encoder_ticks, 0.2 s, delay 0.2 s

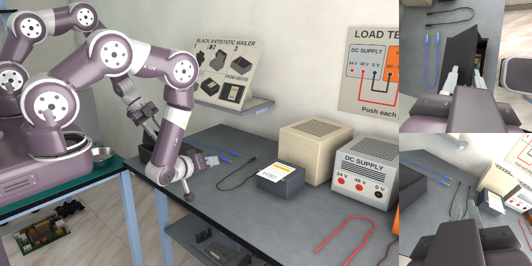R joints 16 58 39 105 -21 -94 -42, 486 -226 121, 95 10 -28, 24 -80 54, 18. L joints -4 32 38 93 -83 -30 -6, 482 52 144, 28 -51 -81, -94 2 -34, 35. Torso joints 776. Base. Camera -114 -851 579, 61 69 -38, 74 -68 -5
2225,2706,2493,3238,1814,982,1568,18,2007,2416,2478,3105,1106,1707,1984,35,776,0,0,2048

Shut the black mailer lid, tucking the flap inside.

2379,2710,2451,3135,1716,1118,1170,18,2003,2338,2735,3015,1444,1619,1579,33,776,0,0,2048
